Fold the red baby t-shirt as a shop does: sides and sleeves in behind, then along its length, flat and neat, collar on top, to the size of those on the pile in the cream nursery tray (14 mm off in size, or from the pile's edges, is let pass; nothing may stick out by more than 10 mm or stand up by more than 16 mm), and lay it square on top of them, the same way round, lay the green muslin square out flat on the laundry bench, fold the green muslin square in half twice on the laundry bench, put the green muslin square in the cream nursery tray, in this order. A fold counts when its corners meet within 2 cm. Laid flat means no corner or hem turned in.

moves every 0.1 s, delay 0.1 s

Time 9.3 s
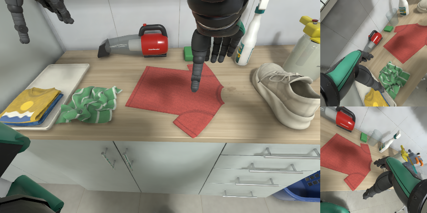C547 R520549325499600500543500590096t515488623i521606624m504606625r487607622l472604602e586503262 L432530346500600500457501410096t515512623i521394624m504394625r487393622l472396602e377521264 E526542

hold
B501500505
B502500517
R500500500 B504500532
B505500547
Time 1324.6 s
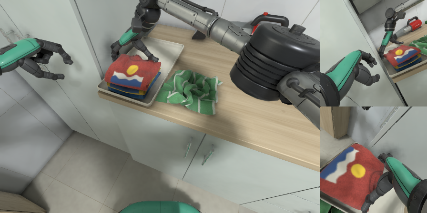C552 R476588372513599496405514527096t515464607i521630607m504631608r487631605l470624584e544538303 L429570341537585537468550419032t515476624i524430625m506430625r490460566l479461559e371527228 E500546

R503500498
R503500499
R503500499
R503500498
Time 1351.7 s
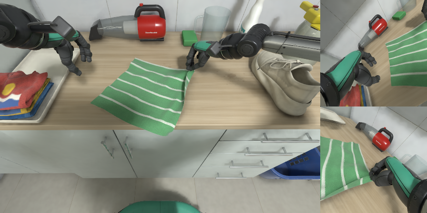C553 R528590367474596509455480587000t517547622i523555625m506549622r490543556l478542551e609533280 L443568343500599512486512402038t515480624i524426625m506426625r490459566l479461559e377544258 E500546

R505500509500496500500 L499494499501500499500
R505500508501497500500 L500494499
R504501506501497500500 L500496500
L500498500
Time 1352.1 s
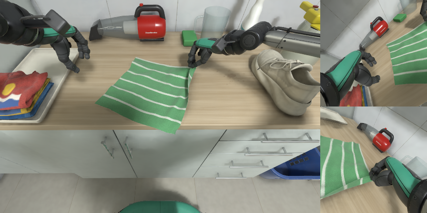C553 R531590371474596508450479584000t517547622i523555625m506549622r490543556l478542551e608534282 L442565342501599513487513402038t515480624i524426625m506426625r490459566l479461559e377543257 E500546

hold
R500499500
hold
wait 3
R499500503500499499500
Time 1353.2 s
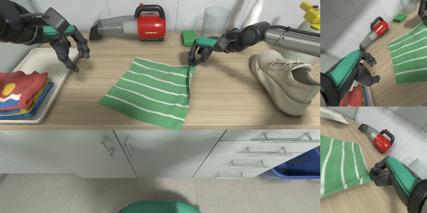C553 R531590374474596508445478581000t517547622i523555625m506549622r490543556l478542551e606536283 L442565343501599513487513402038t515480624i524426625m506426625r490459566l479461559e377543257 E500546

R499500511501495500500
R499501511501495500500
R499501511501495501500
R498501511502494501500
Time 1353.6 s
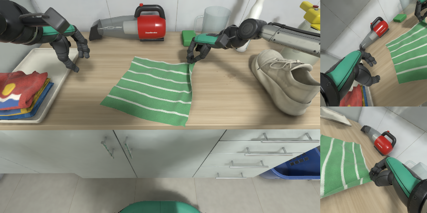C553 R530590378473596507439477576000t517547621i523555625m506549622r490543556l478542551e603539286 L442565343501599513487513402038t515480624i524426625m506426625r490459566l479461559e377543257 E500546

R499501511502494500500
R499501511502493500500
R499501510502493501500
R499502509501494501500
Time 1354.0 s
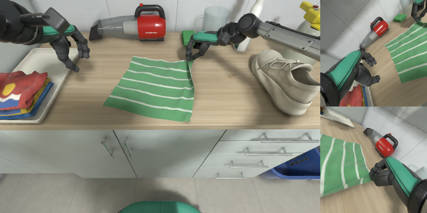C553 R530591383472596507432475569000t517547621i523555625m506549622r490543556l478542551e597543290 L442565343501599513487513402038t515480624i524426625m506426625r490459566l479461559e377543257 E500546

R499502508501494500500
R499502508502493500500
R499502507502493501500
R499502506503495501500
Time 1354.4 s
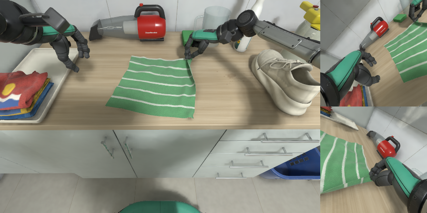C553 R529592387470595506426473561000t517547621i523555625m506549622r490543556l478542551e591546293 L442565343501599513487513402038t515480624i524426625m506426625r490459566l479461559e377543257 E500546

R499502506504496502500
R500503505503496502500
R500504504503496502500
R500504504503497502500
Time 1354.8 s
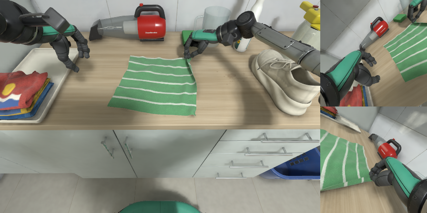C553 R529593390467594508422468554000t517547621i523555625m506548622r490543556l478542551e587548295 L442565343501599513487513402038t515480624i524426625m506426625r490459566l479461559e377543257 E500546

R499504503503497502500
R499504502503497502500
R500504502503497502500
R500503502503497501500
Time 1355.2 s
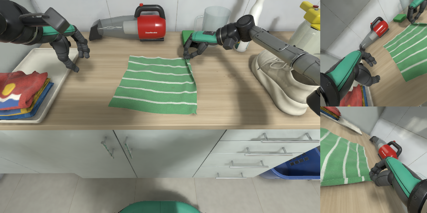C553 R528595391464593510421464549000t517547621i523555625m506548622r490543556l478542551e583551296 L442565343501599513487513402038t515480624i524426625m506426625r490459566l479461559e377543257 E500546

R500503502502497501500
R500503501502498501500
R500503500502498501500
hold
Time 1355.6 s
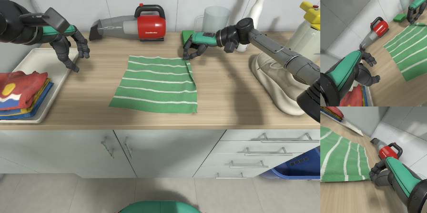C553 R528596392462592512420460544000t517547621i523555625m506548622r490543556l478542551e580552297 L442565343501599513487513402038t515480624i524426625m506426625r490459566l479461559e377543257 E500546

R500500500
hold
hold
hold
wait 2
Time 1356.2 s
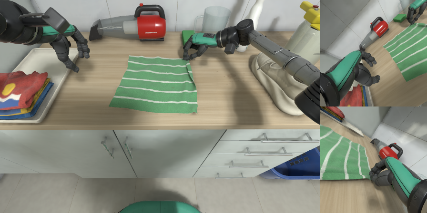C553 R528597392461591513419459543000t517547621i523555625m506548622r490543556l478542551e580552297 L442565343501599513487513402038t515480624i524426625m506426625r490459566l479461559e377543257 E500546

hold
R499499500
hold
hold
R500500499
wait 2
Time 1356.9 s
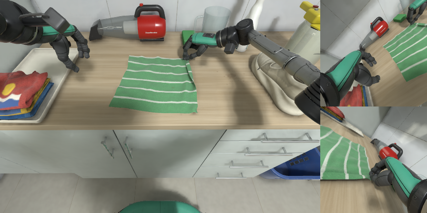C553 R528597392461591513419459543000t517547621i523555625m506548622r490543556l478542551e580552297 L442565343501599513487513402038t515480624i524426625m506426625r490459566l479461559e377543257 E500546

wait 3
R501499500499501499500t500510495i499491496m500497499r500500501l500500501
R501499499499502498500t499502499i500495498m500502501r500499502l501499503
R502499498t498490502i500503500m500509503r500498505l501498507
R503500499499501499500t497489503r500497508l500498505e503495500
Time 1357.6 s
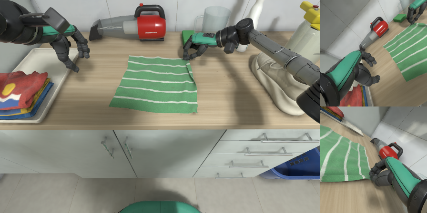C553 R528597392462592512419461544000t518547621i524555625m506548622r490543557l478541552e581552296 L442565343501599513487513402038t515480624i524426625m506426625r490459566l479461559e377543257 E500546

R503499499499500499500t497482503i500507500m500515503l500499503
R503498499500499499500t498491502i500503500m500507501r500499505l500500502
R502498498500498499500t500491500i500507500m500508500
R503498499t500497500i500502500m500501500
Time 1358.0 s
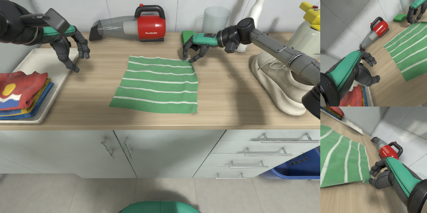C552 R529597391464592512419463545013t515533624i524560625m506562625r490540565l478539557e582551296 L442565343501599513487513402038t515480624i524426625m506426625r490459566l479461559e377543257 E500546

R504499499t500493500i500507500m500505500l501500501
R505498498500500501500t500498500i500503500m500501500
R506498498501500502500t500495500i500506500m500505500l500500501
R507497498501501502500t500499500i500502500m500502500
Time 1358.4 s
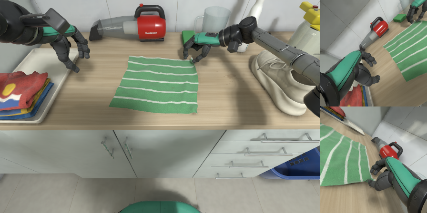C553 R531596391464593511418463544024t515527624i524566625m506566625r490540566l479539559e583550296 L442565343501599513487513402038t515480624i524426625m506426625r490459566l479461559e377543257 E500546

R507497497501501503500t500495500i500504500m500505500
R507496497501501503500i500503500
R506495498500501501500
R503492497499501498500
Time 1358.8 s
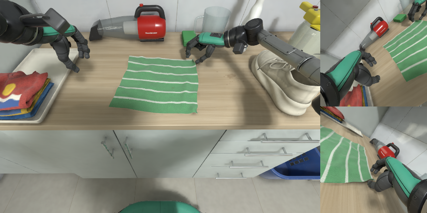C553 R534595390460591513420459544032t515523624i524570625m506570625r490540566l478539559e587552294 L442565343501599513487513402038t515480624i524426625m506426625r490459566l479461559e377543257 E500546

R503490497499502497500
R503488497498503497500i500501500m500501500
R505487496497503496500
R505486495497502496500
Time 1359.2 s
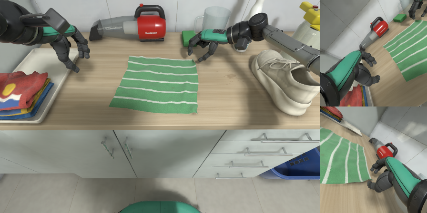C553 R536591389464592513420463547034t515522624i524571625m506571625r490540566l478539559e591549293 L442565343501599513487513402038t515480624i524426625m506426625r490459566l479461559e377543257 E500546

R504486495497503496500
R504486496498503496500t500499500
R504487496498502496500
R504488496497502496500
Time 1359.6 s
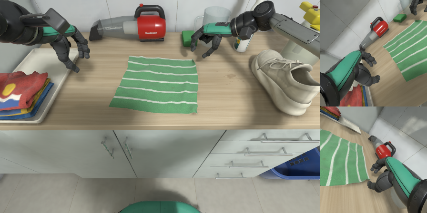C553 R538585387470595510420469552035t515522624i524572625m506572625r490540566l478539559e595544291 L442565343501599513487513402038t515480624i524426625m506426625r490459566l479461559e377543257 E500546

R503489497498502496500
R503491498499502497500
R502494499499501499500
R501498499
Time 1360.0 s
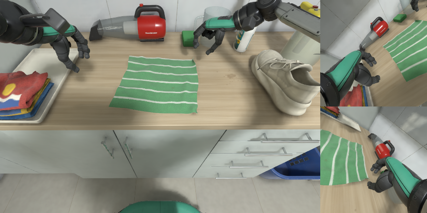C553 R540581385476597508421475555036t514521624i524572625m506572625r490540566l478539559e597541290 L442565343501599513487513402038t515480624i524426625m506426625r490459566l479461559e377543257 E500546

hold
hold
R496501502502498498500t501501500e497496503
R491502504504496496500t501503500i500498500m500498500
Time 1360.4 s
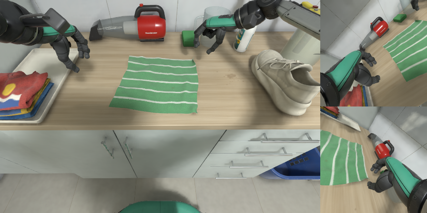C553 R540580385476597508420476555036t514521624i524572625m506572625r490540566l478539559e597540290 L442565343501599513487513402038t515480624i524426625m506426625r490459566l479461559e377543257 E500546

R489502506506494495500t501507499i500497500m500497499
R488503506506493494500t500502500i500498500m500498500
R487504506507493493500t500505499i500498499m500497499
R486504506508492493500t501515496i499493498m500492498r500500498l501500498
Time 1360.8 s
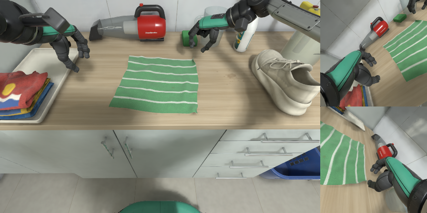C553 R535581388483598514414479546029t515526624i524570625m506570625r490540566l478539559e593539293 L442565343501599513487513402038t515480624i524426625m506426625r490459566l479461559e377543257 E500546

R487504505508491493500t500502500i500496500m500496500r500501500l501500500
R488505505508491492500t500506499i500497500m500497500r500500499l501500499
R488506505509491492500t499493502i501503501m500501501r500500501l500500501
R489505504509491492500t499499502i500498501m500497501
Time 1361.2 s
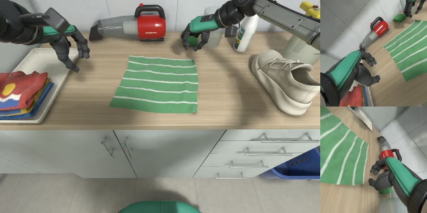C553 R530584391492597525406484532017t516533623i523565625m506565624r490540565l479540558e588539296 L442565343501599513487513402038t515480624i524426625m506426625r490459566l479461559e377543257 E500546

R491506503509491491500t500500502
R493506502509491492500i500496500m500496500
R495506501508492493500t500503500i500496500m500498500
R497506500506494495500t501511496i499494498m500495498r500500499l500500499
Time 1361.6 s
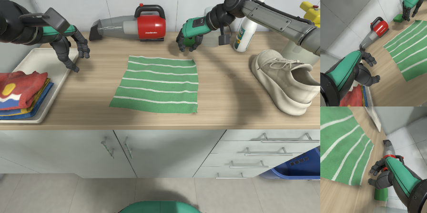C553 R526586393500593537402493517015t515532625i524563625m506561625r490540566l479540559e585540297 L442565343501599513487513402038t515480624i524426625m506426625r490459566l479461559e377543257 E500546

R497506500503496497500t500502500i500498500m500498500r500500501l500500501
R499506500t500505498i500498499m500498499r500500499l500499500
R499505500t501510497i500496499m500496498r500501498l501500498
R499505499t500497501i500500501m500501501r500501500l501500500
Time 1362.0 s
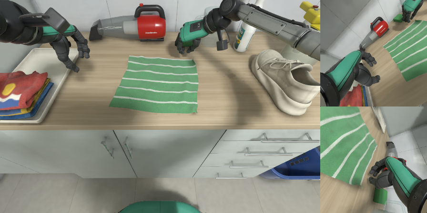C553 R525589393501591541401496512006t515538623i523559625m506558624r490540566l478539559e584541298 L442565343501599513487513402038t515480624i524426625m506426625r490459566l479461559e377543257 E500546

R499504499t500501500i500500501m500499500r500500501
R500503499t499491503i500502501m500503502l500500502
Ri500501500
R500501500
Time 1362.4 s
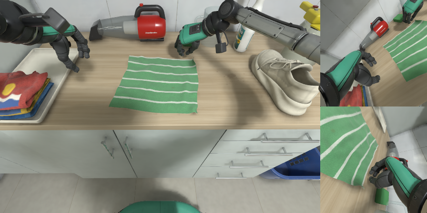C553 R525591393501591541401496512006t515537624i523559625m506558625r490540566l479539560e584542298 L442565343501599513487513402038t515480624i524426625m506426625r490459566l479461559e377543257 E500546

R500503500
R499506500500500499500
R499507500e498498501
R500507499500500499500
